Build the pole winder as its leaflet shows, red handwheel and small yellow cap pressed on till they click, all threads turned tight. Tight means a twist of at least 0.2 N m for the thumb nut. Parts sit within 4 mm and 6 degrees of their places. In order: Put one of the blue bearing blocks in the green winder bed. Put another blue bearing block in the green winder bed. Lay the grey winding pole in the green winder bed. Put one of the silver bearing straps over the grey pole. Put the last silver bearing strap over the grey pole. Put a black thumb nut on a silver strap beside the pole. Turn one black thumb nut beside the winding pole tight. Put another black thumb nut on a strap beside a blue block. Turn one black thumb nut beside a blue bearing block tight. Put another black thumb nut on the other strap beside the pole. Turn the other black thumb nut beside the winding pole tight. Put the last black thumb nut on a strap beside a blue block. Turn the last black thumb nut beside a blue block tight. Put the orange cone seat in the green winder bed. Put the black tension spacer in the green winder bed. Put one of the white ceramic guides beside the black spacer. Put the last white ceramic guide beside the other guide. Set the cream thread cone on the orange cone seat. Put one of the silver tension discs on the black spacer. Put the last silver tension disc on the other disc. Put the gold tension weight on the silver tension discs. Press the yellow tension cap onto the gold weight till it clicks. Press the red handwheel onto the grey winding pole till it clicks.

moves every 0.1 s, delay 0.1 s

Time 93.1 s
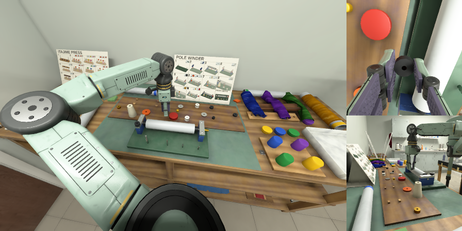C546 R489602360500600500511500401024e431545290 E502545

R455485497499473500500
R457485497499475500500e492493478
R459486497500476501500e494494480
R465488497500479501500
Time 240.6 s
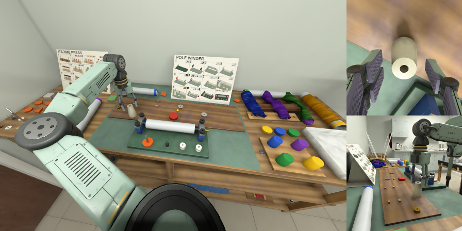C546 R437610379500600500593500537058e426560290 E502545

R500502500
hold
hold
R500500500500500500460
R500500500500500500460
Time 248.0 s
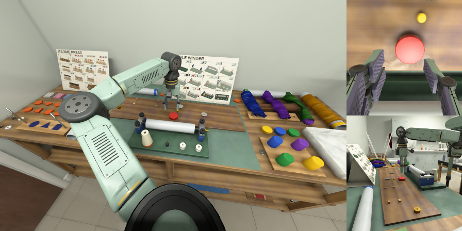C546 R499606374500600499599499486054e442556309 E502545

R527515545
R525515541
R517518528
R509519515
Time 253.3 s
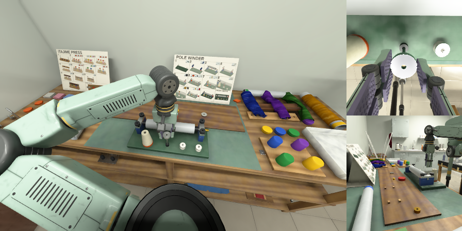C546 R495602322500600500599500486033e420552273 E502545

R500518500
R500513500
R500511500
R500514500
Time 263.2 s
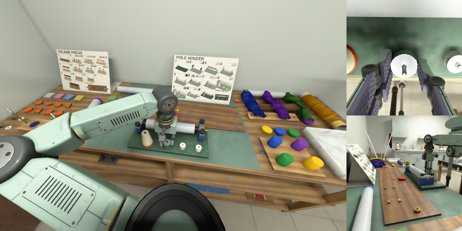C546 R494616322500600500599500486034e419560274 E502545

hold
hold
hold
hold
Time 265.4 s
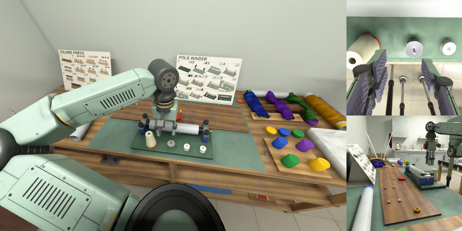C546 R494596322500600500599500486048e421550273 E502545

B509532500
B507525500
B505517500
hold
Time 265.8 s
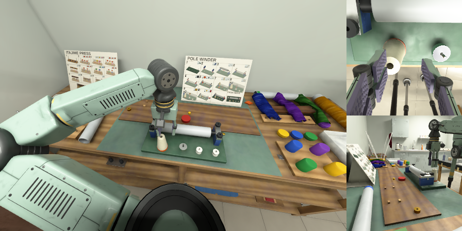C546 R495596322500600500599500486048e421550273 E502545

hold
hold
hold
hold
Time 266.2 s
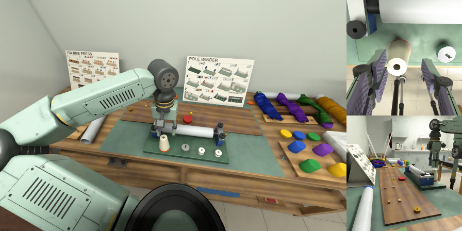C545 R494596322500600500599500486048e420550273 E502545

hold
R499500501500500500496
R492500508500498500500
R483501518500497500500
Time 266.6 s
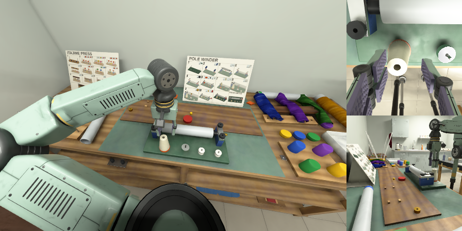C546 R494596323500600500599500486046e421550273 E502545

R474502528500495500500
R467502536500493500500
R462502540500492500500
R461502541501493500500
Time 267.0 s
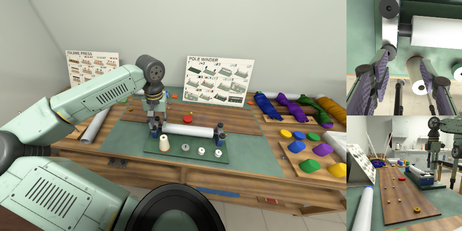C546 R483597335500600499600500495044e420553272 E502545

R461502542501492501500
R461502542501492501500
R460502542501492501500
R461502541501493501500
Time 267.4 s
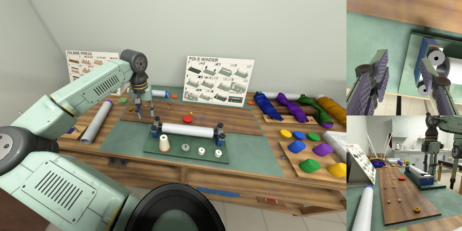C546 R466597352501600499600499506044e420555276 E502545

R462502541501493501500
R462502542501492501500
R460502543501492501500
R460503543501492501500
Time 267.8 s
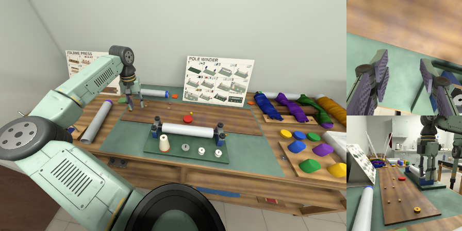C546 R452598367501600499599500515044e424556284 E502545

R462509541501492501500
R465517539501491501500
R472530531501490501500
R480538522501491501500
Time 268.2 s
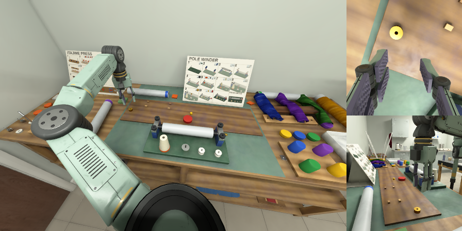C546 R436602384501600499596500527044e431559296 E502545

R490535512501493501500
R496525505502496501500
R500513502502498501500
R500505500
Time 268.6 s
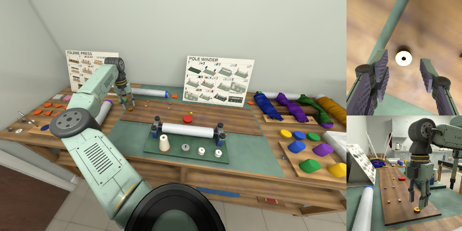C546 R431616390500600499593500536044e432565300 E502545

hold
hold
R500507499
R500514499
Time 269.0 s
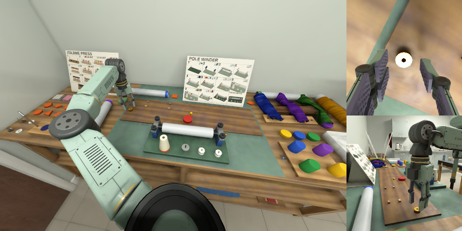C546 R431617390500600500593500537044e432566300 E502545

R499516499
R500514499
R500508500
hold
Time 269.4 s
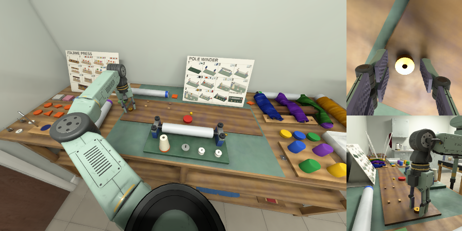C546 R431623389500600500593500537044e431569299 E502545

hold
hold
R500500500500500500460
R500500500500500500460
R500500500500500500460
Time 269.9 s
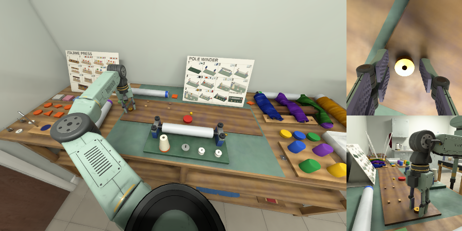C546 R431624390500600500593500537039e431569299 E502545

R500500500500500500464
hold
hold
hold
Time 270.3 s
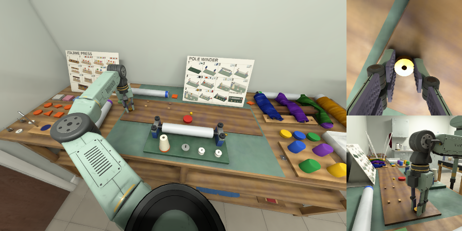C546 R431624390500600500593500537024e431569299 E502545

hold
R500495500
R501485499
R503472497
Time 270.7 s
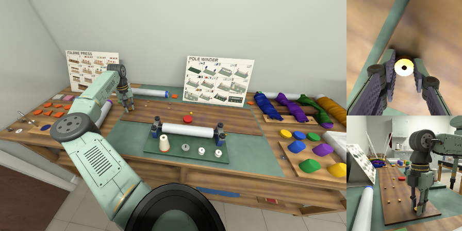C546 R431623390500600500593500537023e431569299 E502545

R508461493
R515458487499502500500
R524464479499504500500
R532474472499506500500
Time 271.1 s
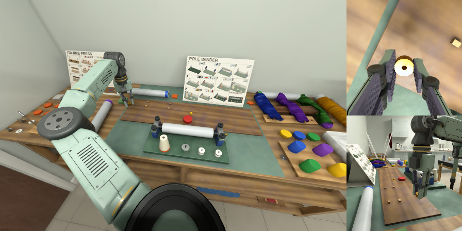C546 R435607386500600500594500535023e431561297 E502545

R537484468500507499500
R540491465499508499500
R540495465499507499500
R540496465499507499500
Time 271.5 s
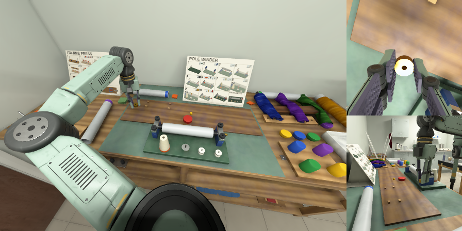C546 R451600372499600501597501526023e426557288 E502545

R541496465499507499500
R541496465499507499500
R540496465499507499500
R540496465499507499500
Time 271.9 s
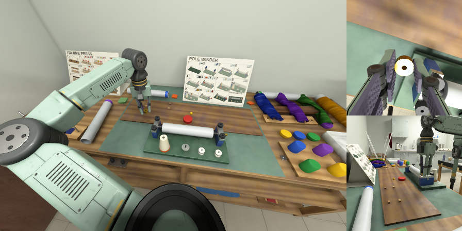C546 R467599358499600501599501516023e423555282 E502545

R541496465499507499500
R541496465499507499500e501492497
R540496466499507499500
R540495465499507499500
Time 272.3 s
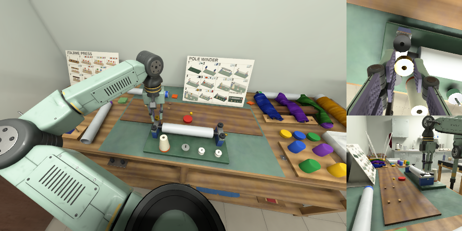C546 R484597343499600501600501506023e422553279 E502545

R542495465499507499500
R541496465499507499500
R541496465499507499500
R540496466500507499500
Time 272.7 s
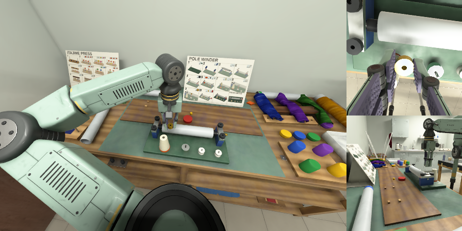C546 R499595331499600500600501497023e425549281 E502545

R538497468499506499500e513486514
R530501475499505499500
R519508485499504499500
R509510493499503499500
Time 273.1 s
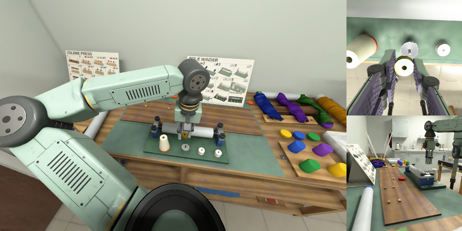C546 R513594318499600500599501488023e429544287 E502545

R503507497
hold
hold
hold
R500508501
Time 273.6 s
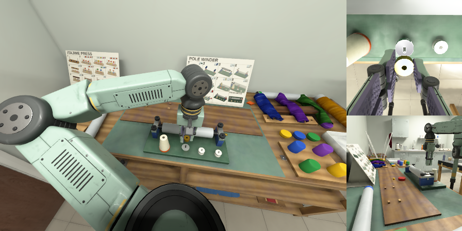C546 R516597316500600500599500486023e430545288 E502545

R501517500
R501522500
R500521500
R500517500
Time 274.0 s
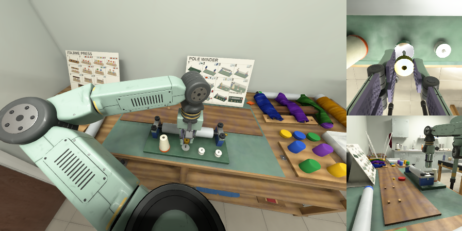C546 R516603316500600499599500486023e430547289 E502545

R500512500
R500510500
R500510500
R500511500
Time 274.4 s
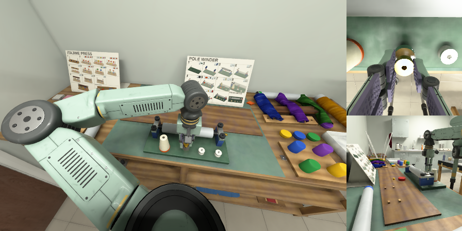C546 R516609316500600499599500486023e429550290 E502545

R500512500
R500508500
hold
hold
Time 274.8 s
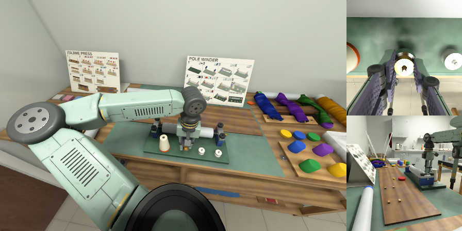C546 R516613316500600500599500486023e429552291 E502545

hold
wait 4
R499501500500500500515
hold
R500500500
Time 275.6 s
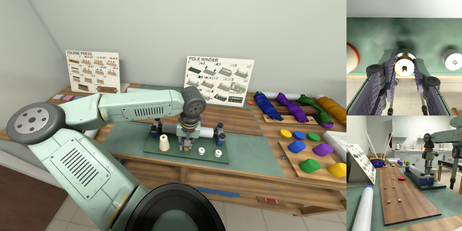C546 R516614316500600500599500486028e429552291 E502545

hold
hold
hold
R500494500
R500484500
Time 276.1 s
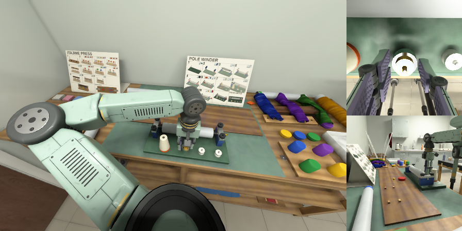C546 R516614316500600500599500486039e429552291 E502545

R501475506501500500497
R504469518
R507473532e515486513
R510486544
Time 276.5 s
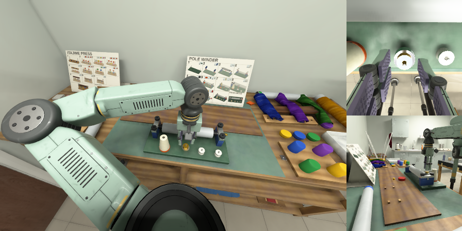C545 R516604319500600501599500486036e430549291 E502545

R512496551
R512499553
R512499554
R512499554
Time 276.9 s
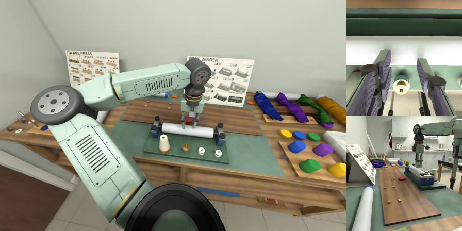C546 R520600336500600500599500486036e439547301 E502545

R512500553
R512500555501500500500
R512504552
R512511551
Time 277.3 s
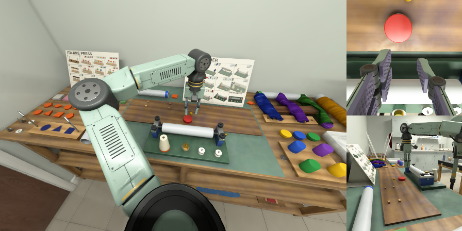C546 R525600358500600499599500486036e450548313 E502545

R510523544
R507534532
R504537520
R502530509
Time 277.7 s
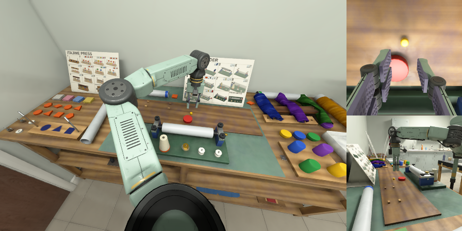C546 R530606378500600499599500486036e461554321 E502545

R500520503
R500509500
hold
hold
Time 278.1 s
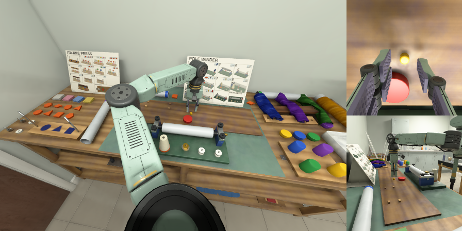C546 R530617381500600500599500486036e461559323 E502545

hold
R500506500
R500513499
R500516499
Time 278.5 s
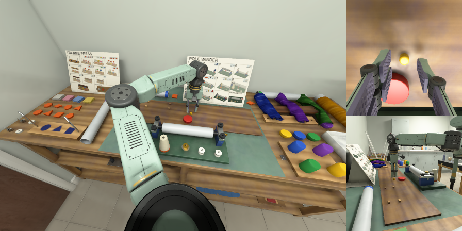C546 R530617381500600500599500486036e461559323 E502545

R500513499
R499507500
R499503500
hold
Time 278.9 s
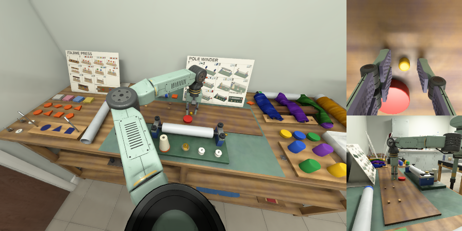C546 R530623381500600500599500486036e460562323 E502545

hold
R501500500500500500465
hold
R500500500
hold
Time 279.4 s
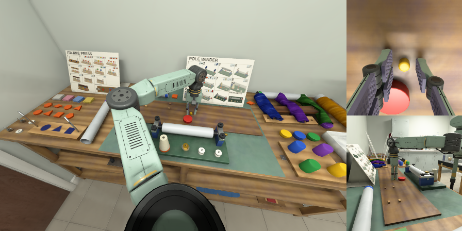C546 R530623381500600500599500486028e461562323 E502545

hold
hold
hold
hold
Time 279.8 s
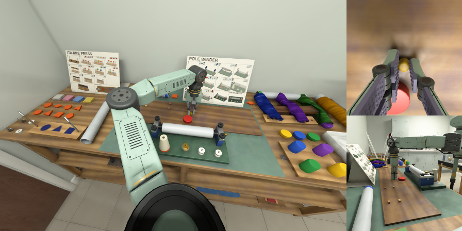C546 R530623381500600500599500486014e460562323 E502545

R500498500
R500489500
R500478500
R500465500
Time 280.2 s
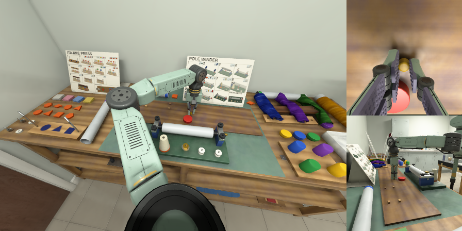C546 R530621381500600500599500486014e460561323 E502545

R499456497
R497454486
R494462473e487476485
R491478460
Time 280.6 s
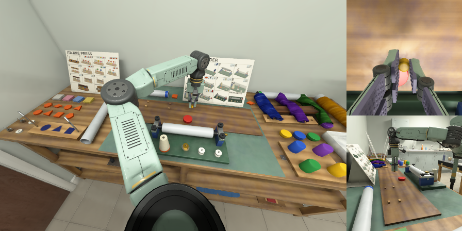C546 R530604378500600500599500486014e460553321 E502545

R489492452
R488500447
R488502447
R488502447
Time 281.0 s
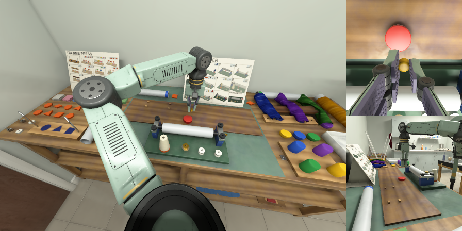C546 R526599363500600501599500486014e449547311 E502545

R488502447
R488502446
R488503446e478497472
R489502450
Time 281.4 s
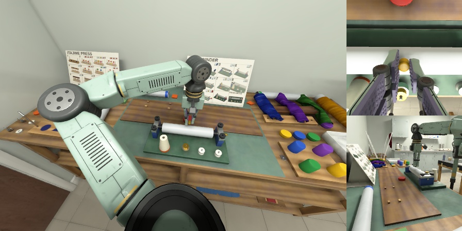C546 R521599338500600501599500486014e438547300 E502545

R490502454
R492502463
R494502474
R497501487
